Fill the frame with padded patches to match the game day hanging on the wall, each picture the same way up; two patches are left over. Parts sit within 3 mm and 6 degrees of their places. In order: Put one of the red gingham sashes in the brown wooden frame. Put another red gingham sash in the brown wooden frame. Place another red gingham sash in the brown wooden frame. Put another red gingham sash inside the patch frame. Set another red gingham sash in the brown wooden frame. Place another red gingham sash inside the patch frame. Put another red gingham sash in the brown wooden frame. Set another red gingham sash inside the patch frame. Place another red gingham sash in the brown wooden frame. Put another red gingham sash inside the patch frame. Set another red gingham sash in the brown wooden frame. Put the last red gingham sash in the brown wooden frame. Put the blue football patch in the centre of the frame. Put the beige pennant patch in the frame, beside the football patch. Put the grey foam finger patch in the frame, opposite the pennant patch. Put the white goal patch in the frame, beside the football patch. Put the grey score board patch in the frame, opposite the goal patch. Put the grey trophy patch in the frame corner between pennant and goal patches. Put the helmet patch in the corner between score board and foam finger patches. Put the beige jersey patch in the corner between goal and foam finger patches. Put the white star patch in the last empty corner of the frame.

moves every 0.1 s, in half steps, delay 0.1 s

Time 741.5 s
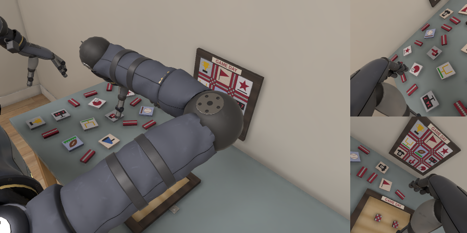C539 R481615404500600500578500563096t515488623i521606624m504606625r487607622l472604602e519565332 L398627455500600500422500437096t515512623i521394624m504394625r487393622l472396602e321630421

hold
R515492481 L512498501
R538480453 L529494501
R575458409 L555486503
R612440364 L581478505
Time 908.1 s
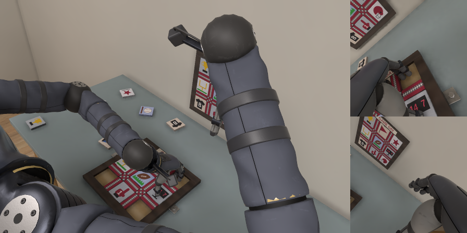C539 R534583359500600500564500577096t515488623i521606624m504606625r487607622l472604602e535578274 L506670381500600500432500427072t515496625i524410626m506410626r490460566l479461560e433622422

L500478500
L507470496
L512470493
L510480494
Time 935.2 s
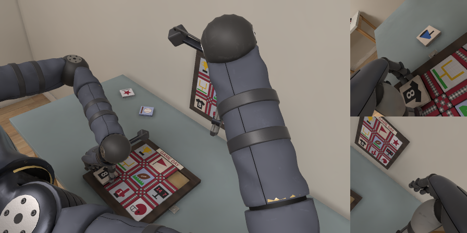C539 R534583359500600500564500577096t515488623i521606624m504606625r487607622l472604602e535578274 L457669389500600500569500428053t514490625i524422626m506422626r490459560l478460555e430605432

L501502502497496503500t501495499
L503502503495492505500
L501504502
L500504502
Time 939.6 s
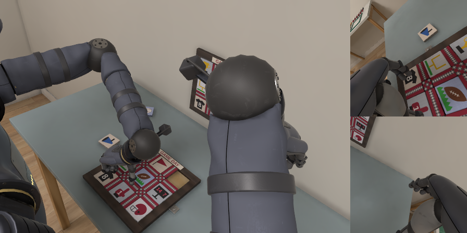C539 R538583325500600500581500559096t515488623i521606624m504606625r487607622l472604602e517578242 L471661382498600498579500438072t515497624i524410626m506410626r490460566l479461559e451589430

L492498570500414500500e430506570
L490498568500414500500e430502561
L490498568502414500500e425502558
L493500566500414500500e419506555
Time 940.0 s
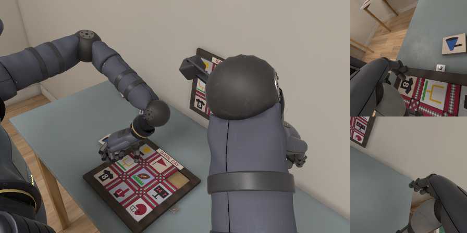C539 R538583325500600500581500559096t515488623i521606624m504606625r487607622l472604602e518578242 L469660399500600497600500506072t515497624i524410626m506410626r490460566l479461559e437590445

L493500566500414500500e416514550
L490500568500414500500
L490500568500414500500
L492500568500414500500
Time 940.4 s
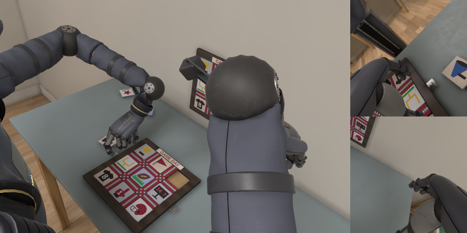C539 R538584325500600500581500559096t515488623i521606624m504606625r487607622l472604602e518578242 L468660413502600498576500565072t515497624i524410626m506410626r490460566l479461559e419592456

L493500566502414500500e412498524
L493500566502414500500e407492519
L493498566500414500500e410494514
L490500568500414500500
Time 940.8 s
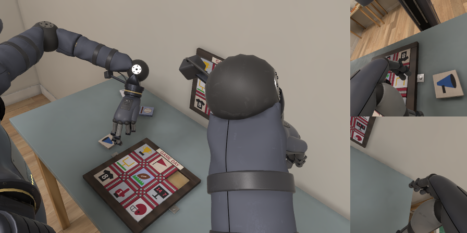C539 R538583325500600500581500559096t515488623i521606624m504606625r487607622l472604602e518578242 L466660426502600500530500596072t515497624i524410626m506410626r490460566l479461559e400592462

L492498568500414500500
L491500566500414500500
L493500566500414500500e421494494
L493500566502414500500e428490491
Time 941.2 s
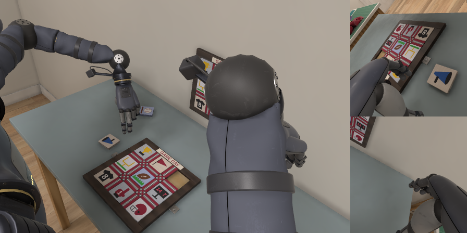C539 R538583325500600500581500559096t515488623i521606624m504606625r487607622l472604602e518578242 L464660442501600500459500591072t515497624i524410626m506410626r490460566l479461559e381593463

L493498566502414500500e437490489
L493500566500414500500
L492500568500414500500
L493500566500414500500
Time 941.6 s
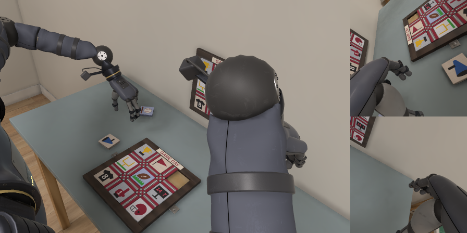C539 R538583325500600500581500559096t515488623i521606624m504606625r487607622l472604602e518578242 L463660457500600501412499548072t515497624i524410626m506410626r490460566l479461559e368591461

L493498564500416500500
L493498562500418500500
L493500562500418500500
L493502564500414500500
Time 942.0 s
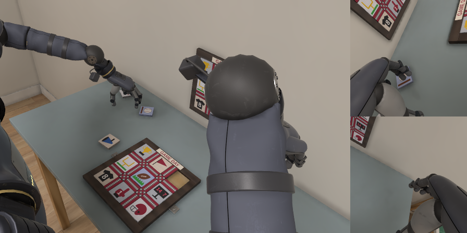C539 R538583325500600500581500559096t515488623i521606624m504606625r487607622l472604602e518578242 L461660469499600501400500496072t515497624i524410626m506410626r490460566l479461559e361590459

L492502568500412500500
L492500568502412500500
L494500568502412500500
L494502568502412500500
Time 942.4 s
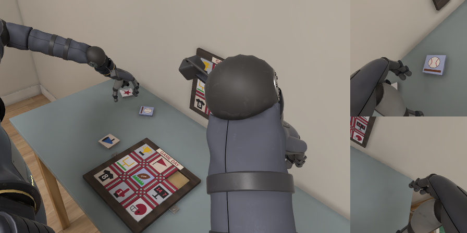C539 R538583325500600500581500559096t515488623i521606624m504606625r487607622l472604602e518578242 L460660485500600500426500432072t515497624i524410626m506410626r490460566l479461559e364591460

L492504568500412500500
L492506568500410502500e573496511
L493508566500412502500e582496509
L494512560501420502500e583500505
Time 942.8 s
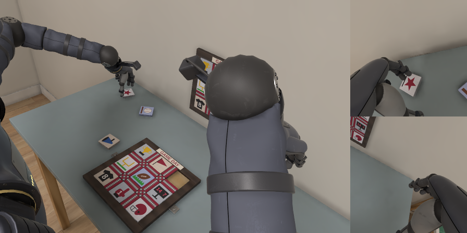C539 R538583325500600500581500559096t515488623i521606624m504606625r487607622l472604602e518578242 L458661499500600500482500402072t515497624i524410626m506410626r490460566l479461559e376591462

L494518550500432502500
L496520536500450500500
L496520524502466500500
L497514512502482500500
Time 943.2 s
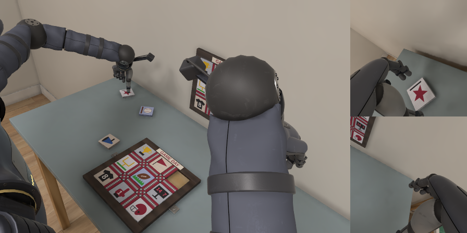C539 R538584325500600500581500558096t515488623i521606624m504606625r487607622l472604602e518578242 L457664510500600499528499404072t515497624i524410626m506410626r490460566l479461559e391592463

hold
L500500500
hold
Lt500497500i500501499m500502499
L499514496t500495500i500503499m500505499
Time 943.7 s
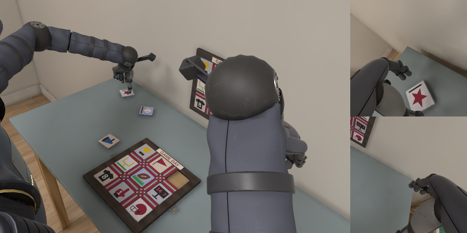C539 R538583325500600500581500559096t515488623i521606624m504606625r487607622l472604602e518578242 L457666512500600500539500408072t515497624i524410626m506410626r490460566l479461559e394593463

L497532493500500502500t500495500i500504500
L497536493t500495500i500506500m500505500
L500528498t500495500i500506500m500505500
L500518500i500505500m500505500
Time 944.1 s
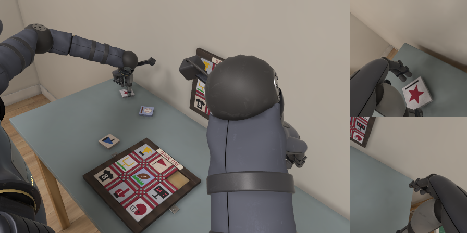C539 R538583325500600500581500559096t515488623i521606624m504606625r487607622l472604602e518578242 L457671511499600500539500408062t515492624i524414625m506415625r490460566l479461559e394596463

L500508500t500496500i500505500m500505500
Lt500496500i500505500m500505500
Lt500501500i500501500m500499500
Lt501496500i500501500m500501500r500500499
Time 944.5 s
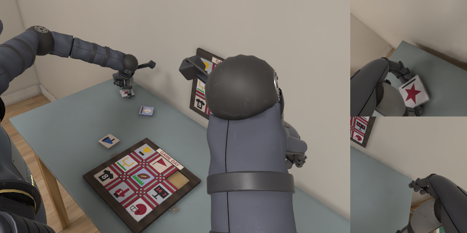C539 R538583325500600500581500559096t515488623i521606624m504606625r487607622l472604602e518578242 L457674511499600500539500408053t515489624i524420625m506420625r490460566l479461559e395597462

Lt501495500r500500497l500500498
Lm500502500
Lt500495500i500502500m500502500r500500497l501500497
Lr500499498
L500484500r500499498l500499498
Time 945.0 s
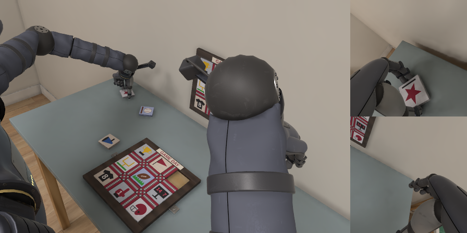C539 R538583325500600500581500559096t515488623i521606624m504606625r487607622l472604602e518578242 L457674511499600500539500408053t515488624i524420625m506420625r490460563l479461557e395597462

L501464496500502500500
L509448480500520500500
L520442458500544500500e456468502
L529454437498564500500e452470501
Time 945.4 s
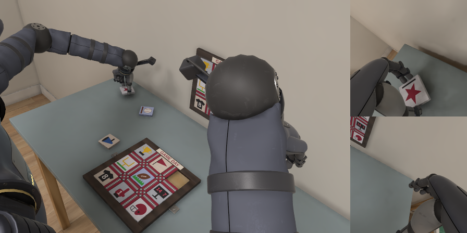C539 R538584325500600500581500559096t515488623i521606624m504606625r487607622l472604602e518578242 L457667509499600500534501406053t515488625i524420625m506420625r490459561l478460555e392594463

L536476424498578500500e453482499
L540492417500584500500e451496499
L540496417500586500500e457500498
L540498417498586500500e466498498
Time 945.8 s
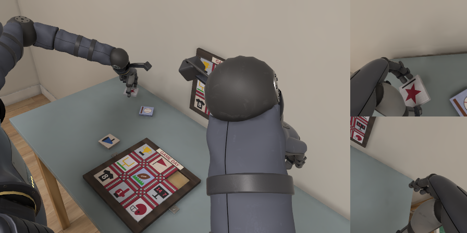C539 R538583325500600500581500559096t515488623i521606624m504606625r487607622l472604602e518578242 L465661494499600501481500402053t515488625i524420625m506420625r490459561l478460555e382590463

L538500417498586500500e478498497
L540498417498586500500e484498498
L540500417498586500500e496496499
L542500418499586498500
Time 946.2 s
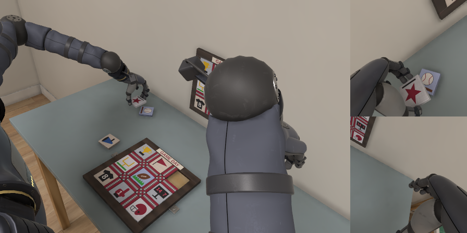C539 R538584325500600500581500558096t515488623i521606624m504606625r487607622l472604602e518578242 L473660476499600501426500433053t515488625i524420625m506420625r490459561l478460555e377590462

L540500417498586500500
L540500419498586500500
L542500419498584500500
L542500419498584500500
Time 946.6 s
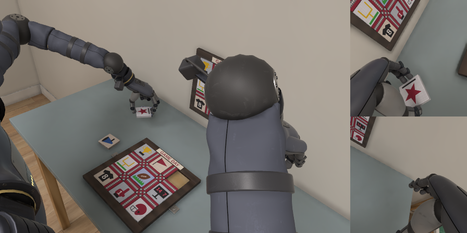C539 R538583325500600500581500559096t515488623i521606624m504606625r487607622l472604602e518578242 L481660458499600501400499490053t515488625i524420625m506420625r490459561l478460555e381589463

L542500418498586500500
L540502417498588500500e573526497
L540502417498588500500e584526491
L542500418500586500500e594526483
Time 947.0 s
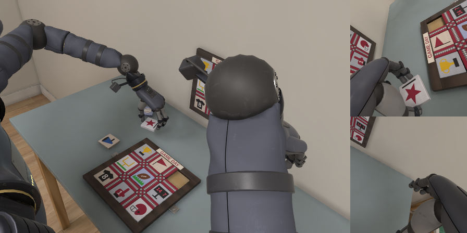C539 R538583325500600500581500559096t515488623i521606624m504606625r487607622l472604602e518578242 L489660443500600500410499544053t515488625i524420625m506420625r490459561l478460555e394592463

L540500417500586500500e603524475
L540500417500586500500e609524464
L540502417500586500500e612522453
L540502417498586500500e617518439
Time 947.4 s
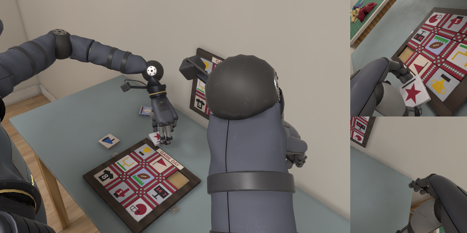C539 R538583325500600500581500559096t515488623i521606624m504606625r487607622l472604602e518578242 L498660423499600500461499592053t515488625i524420625m506420625r490459561l478460555e416598457

L540502417498586500500e618514425
L540506417500586500500e616510410
L540510419502584500500e616508394
L534516426500576500500e598510392
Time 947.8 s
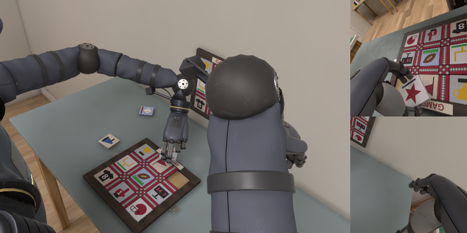C539 R538583325500600500581500558096t515488623i521606624m504606625r487607622l472604602e518578242 L507661405500600500524501597053t515488625i524420625m506420625r490459561l478460555e441601441

L530522435500566498500
L521528454500548498500
L513528472500530500500
L505520489500514500500
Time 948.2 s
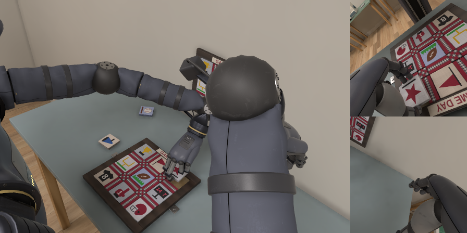C539 R539583325500600500581500558096t515488623i521606624m504606625r487607622l472604602e518578242 L513666391500600500566500575053t515488625i524420625m506420625r490459561l478460555e458604420

hold
L500500502502500499500
hold
hold
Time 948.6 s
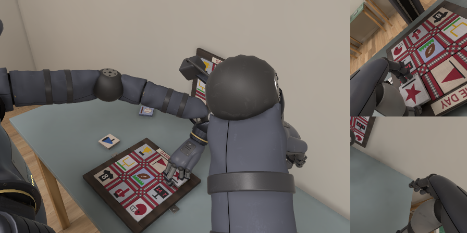C539 R538583325500600500581500559096t515488623i521606624m504606625r487607622l472604602e518578242 L514668390500600500571500571053t515488625i524420625m506420625r490459561l478460555e459605416

L501502502
L503504503498500500500
L501506502
L502504500
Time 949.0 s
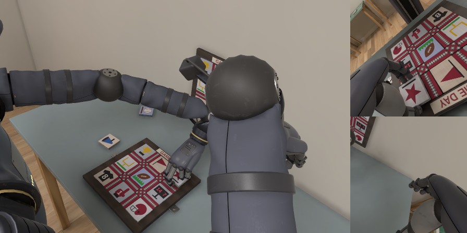C539 R538583325500600500581500559096t515488623i521606624m504606625r487607622l472604602e518578242 L514669390500600500571500571053t515488625i524420625m506420625r490459561l478460555e460606416

L500504500
hold
hold
hold
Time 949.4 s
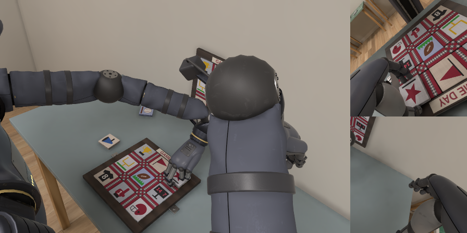C539 R538583325500600500581500558096t515488623i521606624m504606625r487607622l472604602e518578242 L514670390500600500571500571053t515488625i524420625m506420625r490459561l478460555e460606415

Lt500498500i500501500m500501500
Lt500499500i500501500m500501500
Lt500502500i500498500m500498500
L500498500t500503500i500497500m500497500
L500494500t500504500i500495500m500495500
L500488500t500508500i500492500m500492500r500500501l500500501
L500480500t500506500m500493500r500500502l500501502
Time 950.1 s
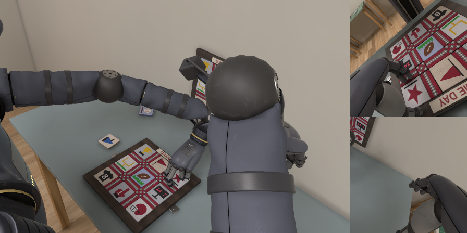C539 R538583325500600500581500559096t515488623i521606624m504606625r487607622l472604602e518578242 L514669390500600500571500571059t515491625i524417625m506417625r490459561l478460555e460606415

L500476500l501501503
L500482500r500500502
Lr500500502l500500502
hold
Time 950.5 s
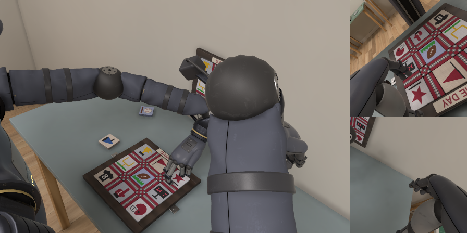C539 R538583325500600500581500559096t515488623i521606624m504606625r487607622l472604602e518578242 L515665390500600500571500571071t515496625i524410625m506410625r491459563l479461558e459604416

Lr499500502l500500501
L498500501t500503500i500497500m500497500
L484492506r500501501
L470480513
L445470526e455474578
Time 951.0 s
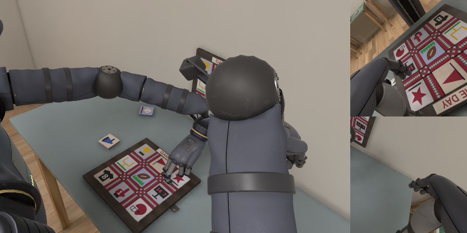C539 R539584325500600500581500559096t515488623i521606624m504606625r487607622l472604602e518578242 L513665391500600500571500571076t515499625i524408625m506408625r490459566l479461559e458604418

L422462535e434466595
L402452542e421466600
L392444546e409464596
L390442548e404468584
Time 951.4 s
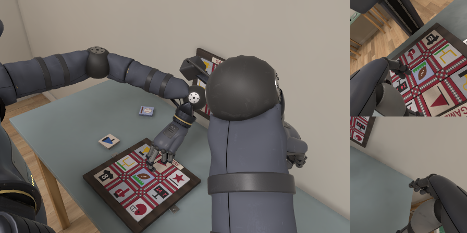C539 R538584325500600500581500559096t515488623i521606624m504606625r487607622l472604602e518578242 L498657398501600500571500571077t515499625i524407625m506407625r490460566l479461559e446597437

L390444548e398468572
L390442548e399468560
L390444546e395472551
L402450540e404480539
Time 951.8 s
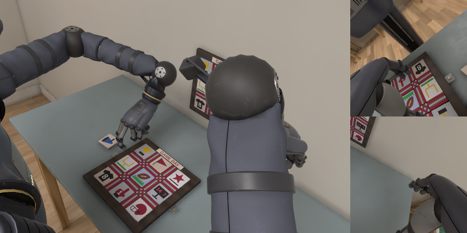C539 R538583325500600500581500559096t515488623i521606624m504606625r487607622l472604602e518578242 L478646407501600500571499571077t515499625i524407625m506407625r490460566l479461559e424590453

L417458536e420480526
L442468527e441488517
L463480516e461492509
L482490508e485496503
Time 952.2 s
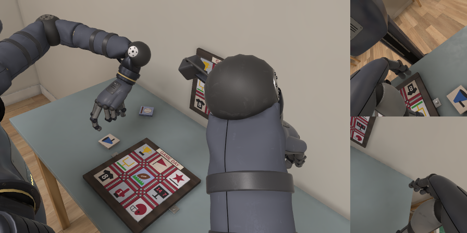C539 R538583325500600500581500559096t515488623i521606624m504606625r487607622l472604602e518578242 L457636416501600500571500571077t515499625i524407625m506407625r490460566l479461559e406586460

L495498503501500502500
hold
hold
hold
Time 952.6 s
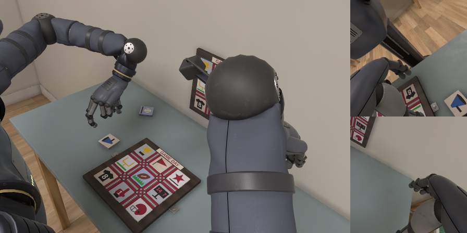C539 R538583325500600500581500558096t515488623i521606624m504606625r487607622l472604602e518578242 L455635417500600500571500571077t515499625i524407625m506407625r490460566l479461559e404586461

hold
hold
hold
hold
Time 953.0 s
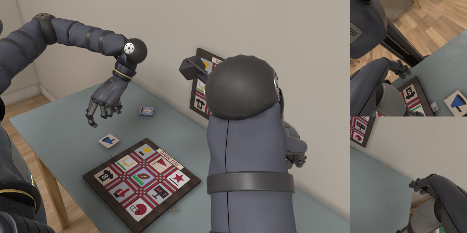C539 R538583325500600500581500559096t515488623i521606624m504606625r487607622l472604602e518578242 L455635417500600500571500571077t515499625i524407625m506407625r490460566l479461559e404586461

hold
hold
hold
hold
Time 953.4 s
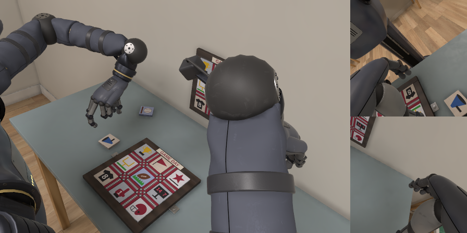C539 R538583325500600500581500559096t515488623i521606624m504606625r487607622l472604602e518578242 L455635417500600500571500571077t515499625i524407625m506407625r490460566l479461559e404586461

done
